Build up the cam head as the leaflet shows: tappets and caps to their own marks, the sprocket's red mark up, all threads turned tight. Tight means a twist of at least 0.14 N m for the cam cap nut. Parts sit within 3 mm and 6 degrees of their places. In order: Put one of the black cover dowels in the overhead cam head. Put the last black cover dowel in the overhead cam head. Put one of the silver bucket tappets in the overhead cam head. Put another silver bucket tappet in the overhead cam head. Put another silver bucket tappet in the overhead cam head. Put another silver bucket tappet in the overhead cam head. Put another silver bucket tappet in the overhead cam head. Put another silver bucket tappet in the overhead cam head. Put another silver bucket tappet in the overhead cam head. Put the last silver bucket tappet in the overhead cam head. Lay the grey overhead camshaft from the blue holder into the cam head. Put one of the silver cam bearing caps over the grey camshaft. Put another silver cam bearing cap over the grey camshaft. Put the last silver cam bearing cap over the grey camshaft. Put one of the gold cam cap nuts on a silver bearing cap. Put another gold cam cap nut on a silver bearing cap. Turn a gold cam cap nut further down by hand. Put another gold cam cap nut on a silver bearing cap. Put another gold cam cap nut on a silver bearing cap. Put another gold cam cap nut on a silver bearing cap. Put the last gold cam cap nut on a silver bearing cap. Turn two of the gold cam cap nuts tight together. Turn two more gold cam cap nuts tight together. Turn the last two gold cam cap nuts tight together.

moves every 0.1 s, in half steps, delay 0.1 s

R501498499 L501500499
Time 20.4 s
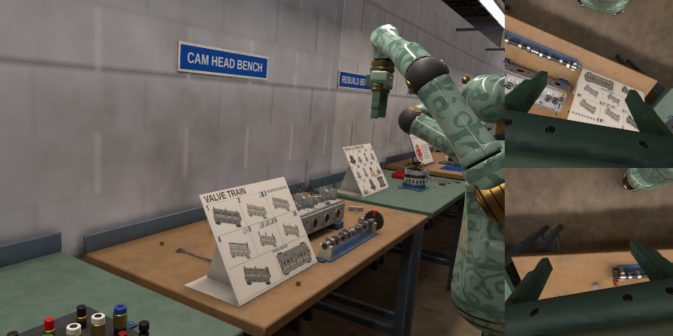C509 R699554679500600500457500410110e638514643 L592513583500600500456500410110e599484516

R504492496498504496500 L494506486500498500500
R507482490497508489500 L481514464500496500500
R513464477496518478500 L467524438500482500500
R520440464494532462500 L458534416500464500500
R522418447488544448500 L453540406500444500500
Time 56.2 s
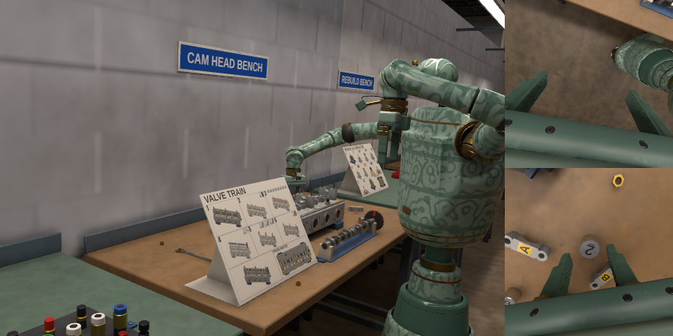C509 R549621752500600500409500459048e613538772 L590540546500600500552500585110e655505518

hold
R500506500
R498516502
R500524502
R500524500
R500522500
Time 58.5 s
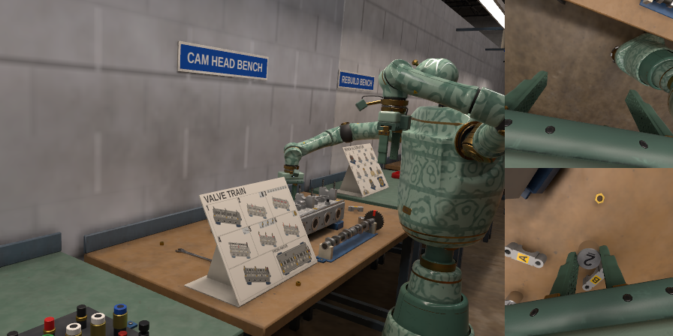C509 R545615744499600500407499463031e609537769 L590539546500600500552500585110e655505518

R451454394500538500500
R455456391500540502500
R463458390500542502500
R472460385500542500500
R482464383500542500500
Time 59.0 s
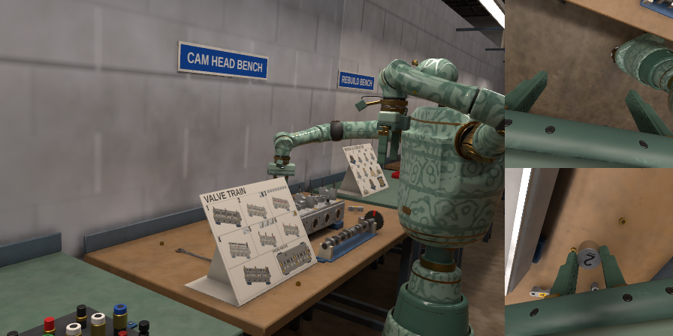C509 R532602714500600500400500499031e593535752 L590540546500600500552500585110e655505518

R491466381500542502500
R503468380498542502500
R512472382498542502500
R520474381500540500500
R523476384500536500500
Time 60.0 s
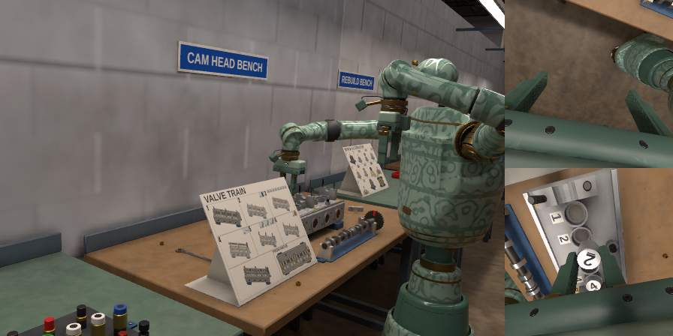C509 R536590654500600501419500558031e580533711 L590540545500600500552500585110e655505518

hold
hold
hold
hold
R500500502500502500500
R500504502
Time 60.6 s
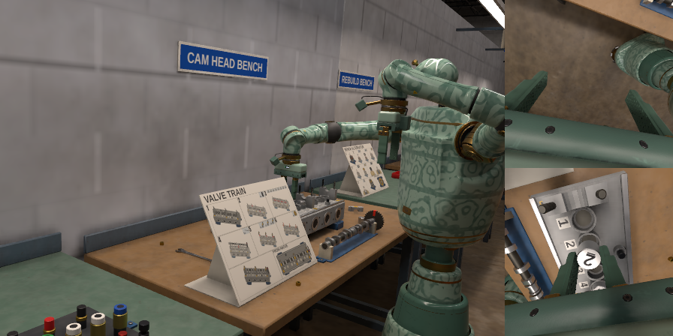C509 R536592652500600500419500558031e580534709 L590540545500600500552500585110e655505518

R500510500
R502516498
R502522500
R502522500
R502520500
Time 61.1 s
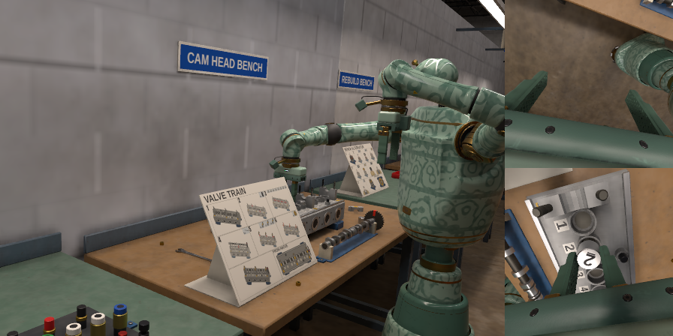C509 R536596652500600500419500559031e580536709 L590540545500600500552500585110e655505518

R500518500
R500518502
R502512502
hold
R500500500
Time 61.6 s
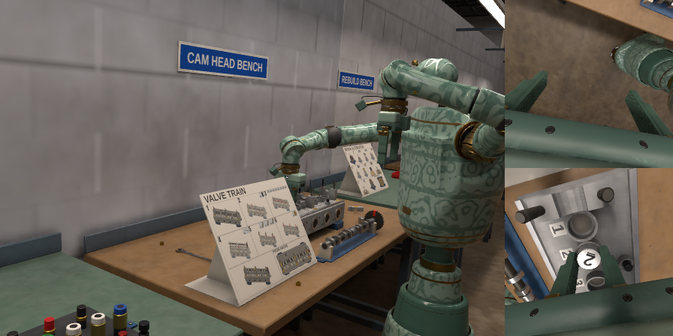C509 R536601652500600500419500559031e580539709 L590540545500600500552500585110e655505518

hold
hold
R500500500500500500511
hold
hold
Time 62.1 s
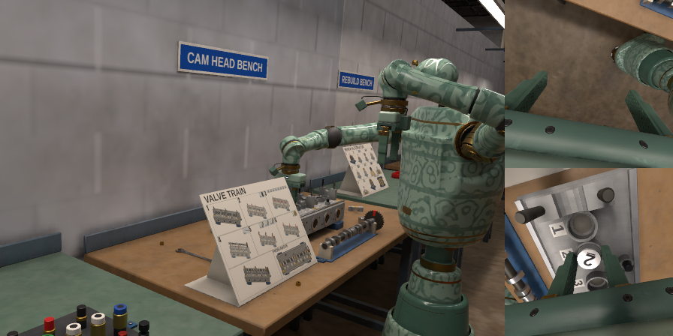C509 R536601652500600500419500559042e580539708 L590540546500600500552500585110e655505518

hold
R501486504
R500462508
R498454529
R494462565e501484559
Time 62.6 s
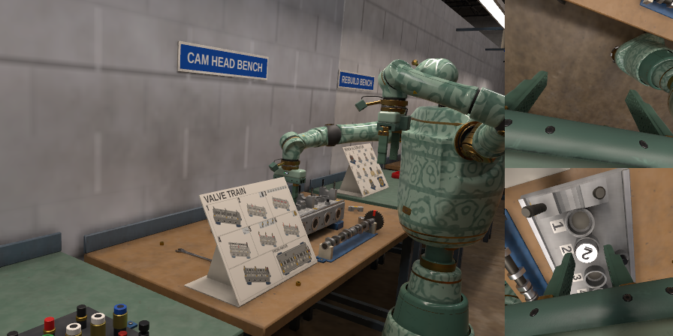C509 R536596653500600500419500559042e580537710 L590540545500600500552500585110e655505518

R489478595e508494580
R488496609
R487506616500500500504
R488512618
R490514619
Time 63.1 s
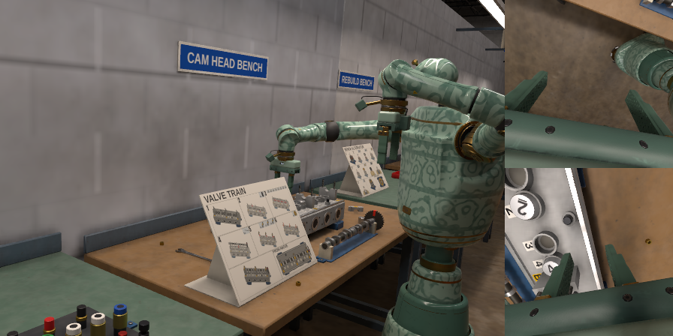C509 R533593681499600500419500559046e583534731 L590540546500600500552500585110e655505518

R492514619
R498514615
R502516616
R506518618500500500503
R512520616
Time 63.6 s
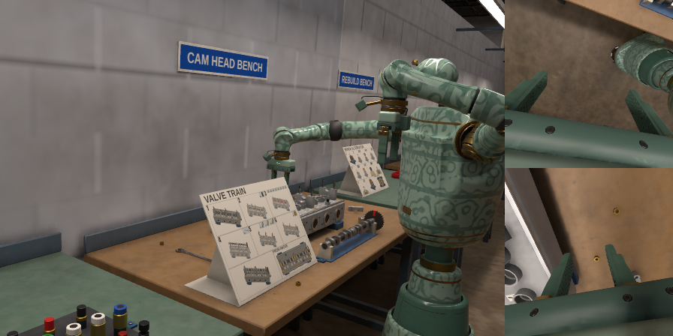C509 R532598713500600500419500559046e592535751 L590540545500600500552500585110e655505518

R518522615
R524524614
R530526612
R533524609
R539526608
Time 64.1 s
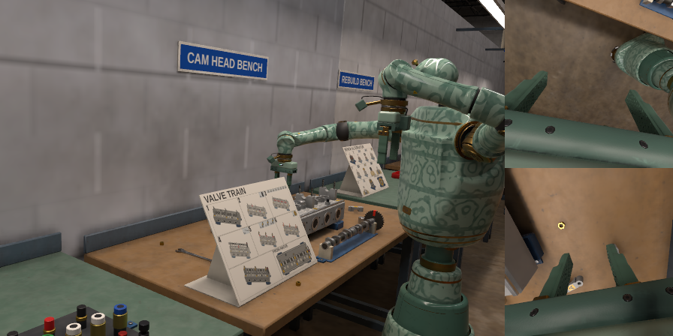C509 R538605745500600500419500559049e605536766 L590540546500600500552500585110e655505518

R541528608
R543528607
R542528605
R541528599502500500500
R537530590
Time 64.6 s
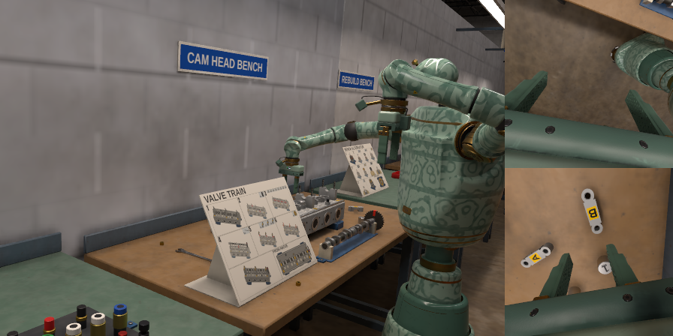C509 R550613775500600500419500559049e618536776 L590540546500600500552500585110e655505518

R528532568
R516532542
R509526521
hold
hold
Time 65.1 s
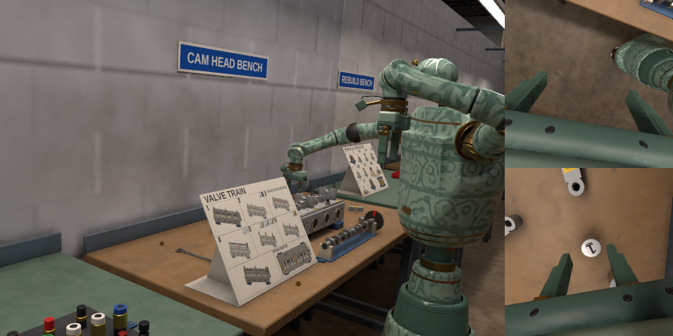C509 R556621788500600500419500558049e622538778 L590540546500600500552500585110e655505518

R500498500
hold
R498504500
R497512503
R497520503
R498526500
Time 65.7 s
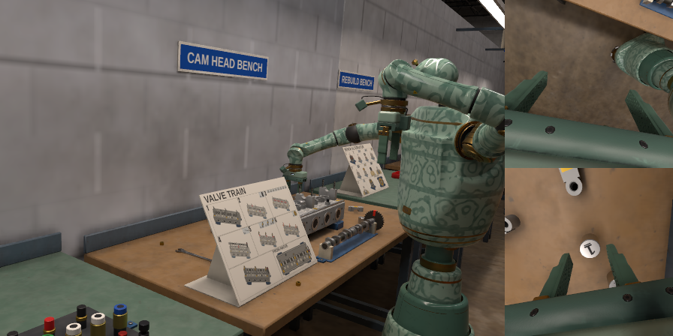C509 R555622788500600500419500559049e621539777 L590540546500600500552500585110e655505518

R500524500
R502520502
R502516500
hold
R500500500
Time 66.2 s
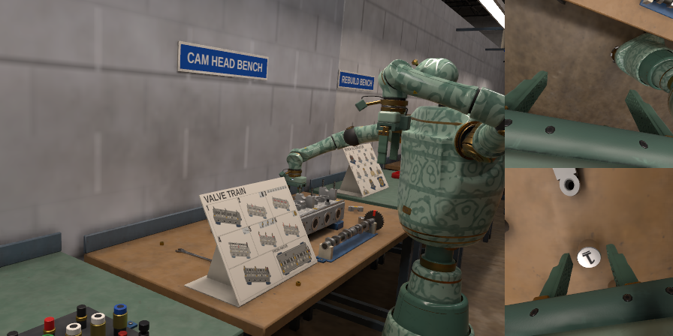C509 R555629788500600500419500559049e619542775 L590540546500600500552500585110e655505518

R500498500500500500460
R500498500500500500460
R500500500500500500460
R500500500500500500490
R502500500500500500490
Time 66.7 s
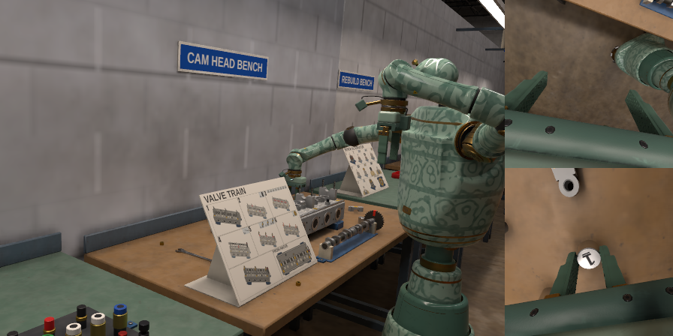C509 R555629788500600500419500559031e619542775 L590540546500600500552500585110e655505518

R502500500500500500490
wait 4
R499472496
R499446486
R494432454
R488430423
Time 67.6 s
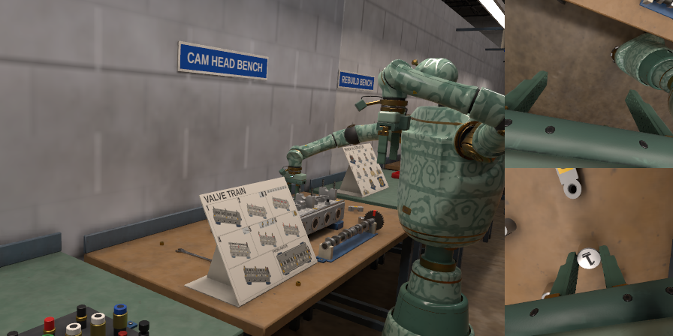C509 R555623787500600500419500559031e621539777 L590540546500600500552500585110e655505518

R484436401
R483446389
R482452385
R482456385
R482458383
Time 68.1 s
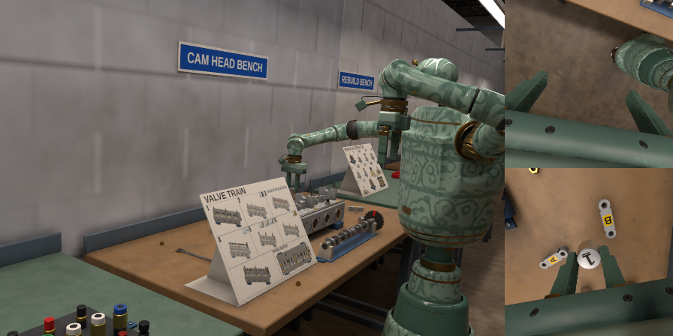C509 R550607761500600501419500559031e619535777 L590540546500600500552500585110e655505518

R484460383
R484462383
R482464383
R481468381
R483472381
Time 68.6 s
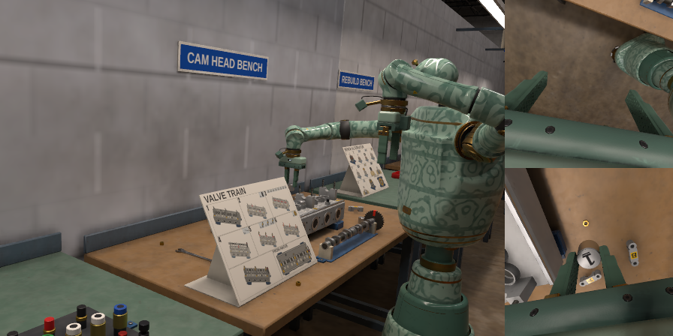C509 R545596728500600501419500559031e606534767 L590540546500600500552500585110e655505518

R483476381
R483480379
R481484379
R481486379
R483490379
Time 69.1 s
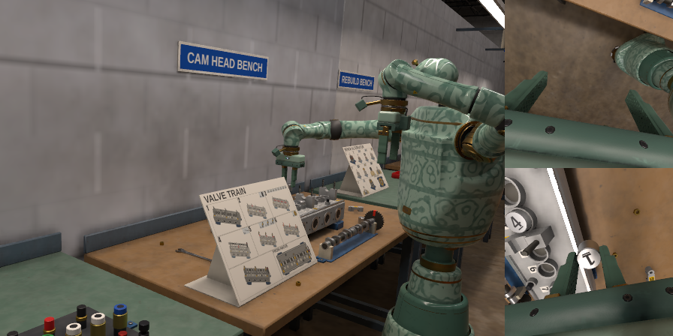C509 R539590695501600501419500559031e589534747 L590540546500600500552500585110e655505518

R483494379
R483496379
R481496381
R483498389
R486504403
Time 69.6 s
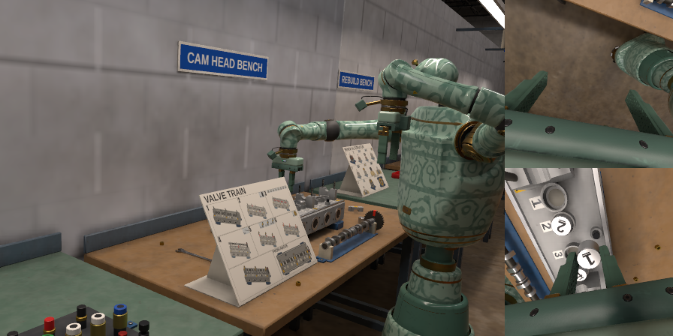C509 R534588661501600501419500559031e580533717 L590540545500600500552500585110e655505518

R489516433
R494524463
R497518486
hold
hold
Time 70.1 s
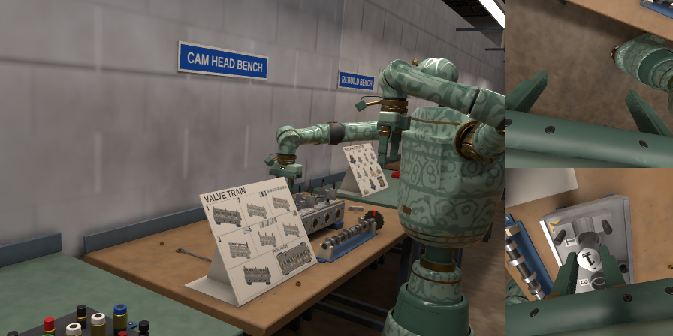C509 R532592645500600501419500559031e581534698 L590540545500600500552500585110e655505518

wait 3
R500498502
hold
hold
R497506497
R494514491
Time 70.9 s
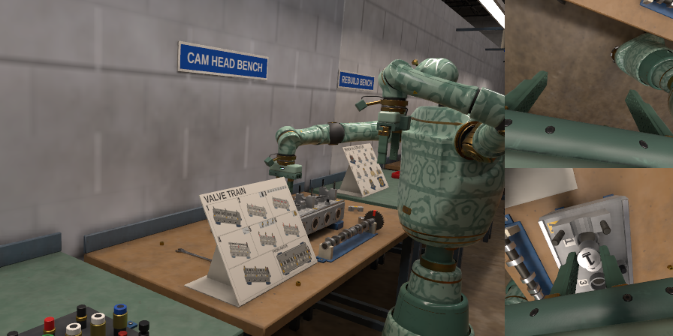C509 R531592645500600500419500559031e581534698 L590540545500600500552500585110e655505518

R496520493
R500522498
R502522500
R502520500
R500518502
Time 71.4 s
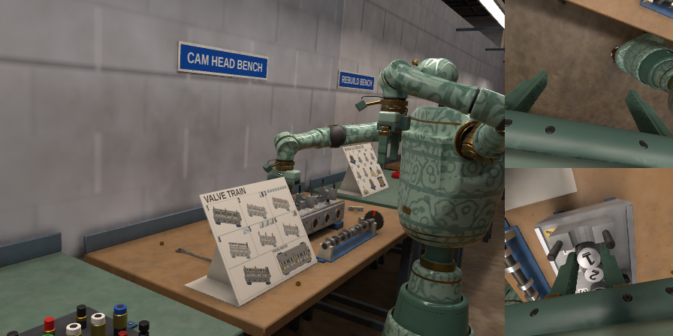C509 R530598644500600500419500559031e582537695 L590540545500600500552500585110e655505518

R500514502
R500508502
hold
hold
R502500502500500500511
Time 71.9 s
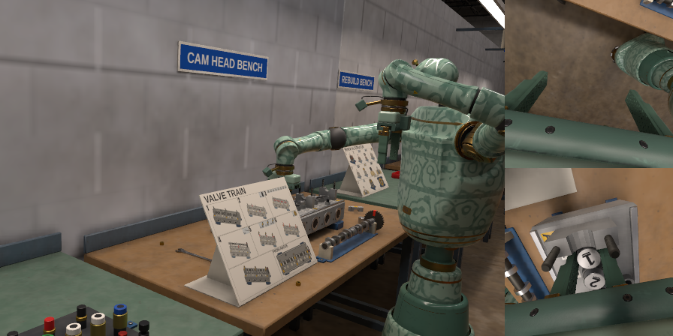C509 R530601644500600500419500559031e582539694 L590540545500600500552500585110e655505518

hold
hold
R500498500
R500484500
R500458500
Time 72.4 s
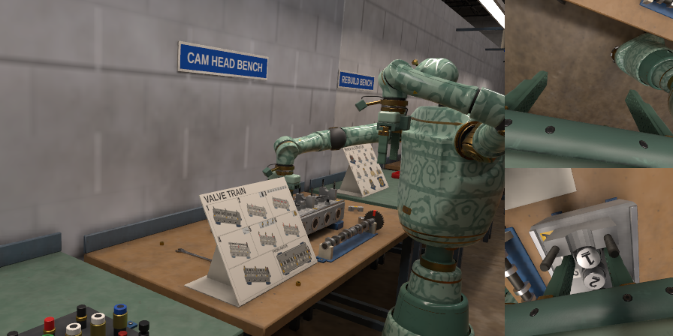C509 R531601644500600500419500559042e582539694 L590540545500600500552500585110e655505518

R502440520
R508436554
R513450585
R515474609
R516494624500500498504e512504624
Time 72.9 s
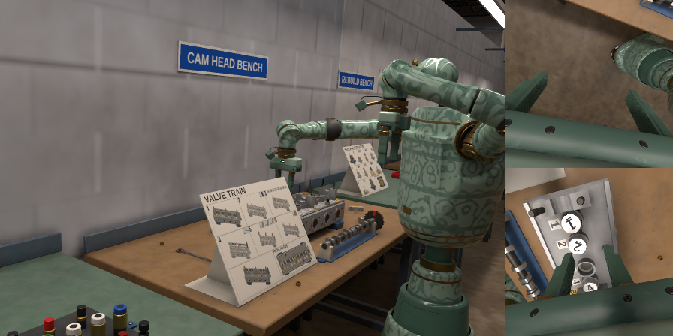C509 R532587657499600500419499559042e580531709 L590540545500600500552500585110e655505518

R518506625
R520512625
R520516625
R522520624
R526522623
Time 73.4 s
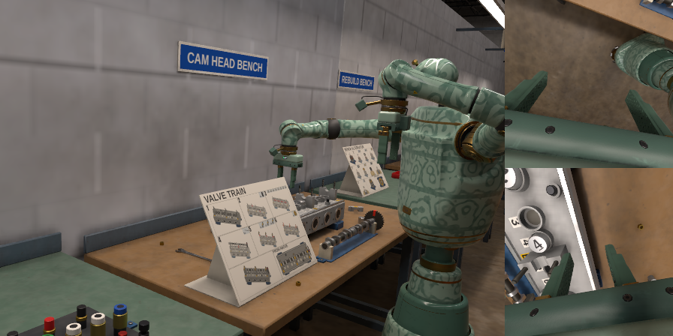C509 R537589691500600500419500558046e587533741 L590540545500600500552500585110e655505518

R530524622500500500503
R535524619
R539524616
R543526615
R546528613
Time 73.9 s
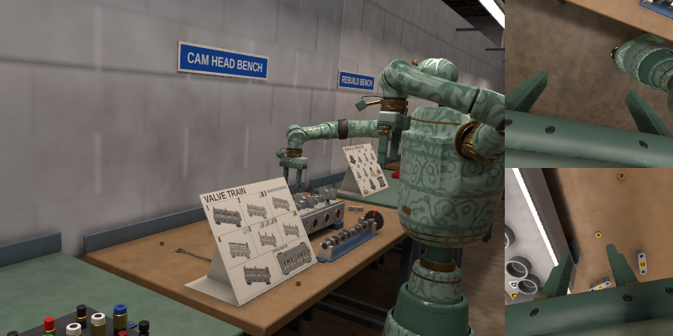C509 R547596724499600499419500558049e603534765 L590540546500600500552500585110e655505518

R552528609
R555528606
R559530606
R562530603
R564532602
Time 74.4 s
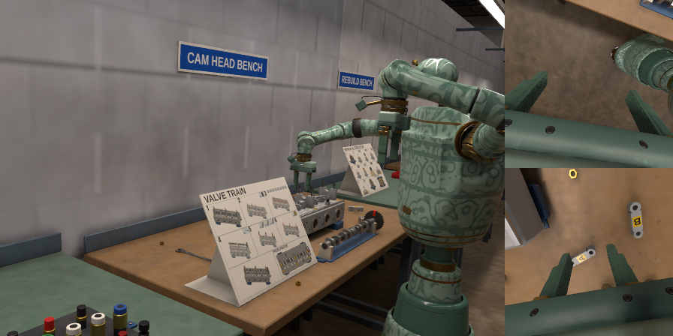C509 R562605755500600500419500558049e625532780 L590540546500600500552500585110e655505518

R564532600
R564532600
R561532595
R557532588
R544532568
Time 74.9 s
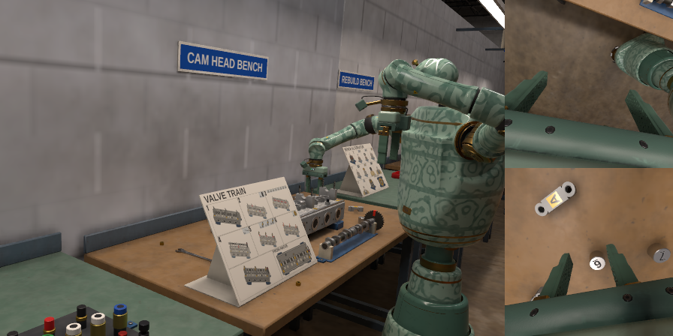C509 R579614782500600499419500558049e643527786 L590540546500600500552500585110e655505518

R528536541
R513528520502500500500
R506512507
hold
hold
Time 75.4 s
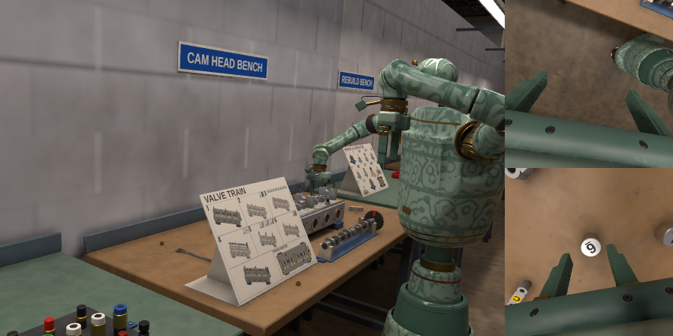C509 R585621790500600500419500558049e646526787 L590540546500600500552500585110e655505518

hold
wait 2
R500500498
hold
R500500498
hold
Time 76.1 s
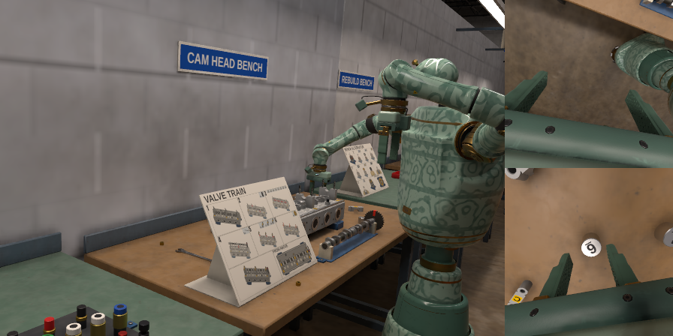C509 R585621790500600500419500558049e646527787 L590540546500600500552500585110e655505518

hold
R498508502
R495518505
R497524503
R498524502
R500522500
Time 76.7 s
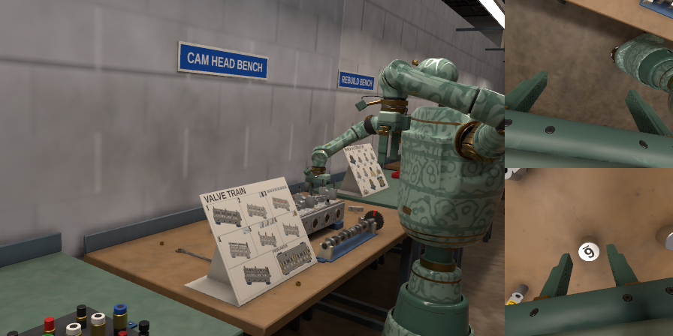C509 R584624790500600500419500558049e643528786 L590540546500600500552500585110e655505518

R502520500
hold
hold
hold
R500500500500500500460
